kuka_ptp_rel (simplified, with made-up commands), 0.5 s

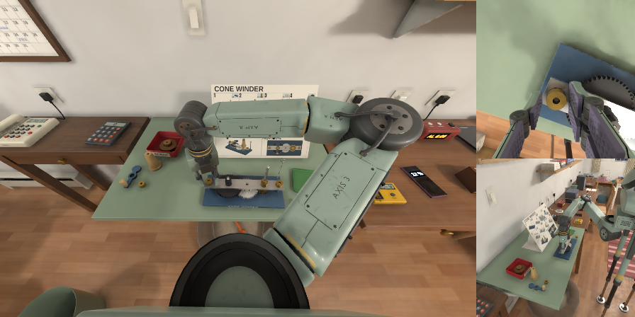R joints 51 108 -81 134 -71 83 62, 539 109 78, 0 0 -100, 37 -93 0, 33. Torso joints 576. Base. Head 1 49. Camera 234 1 542, 66 1 -75, 1 -100 0

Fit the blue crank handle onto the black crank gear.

PTP_REL {A1 -1.27, A2 0.94, A3 2.62, A4 -1.87, A5 2.62, A6 1.79, A7 0.62}
GRIP(33.2)
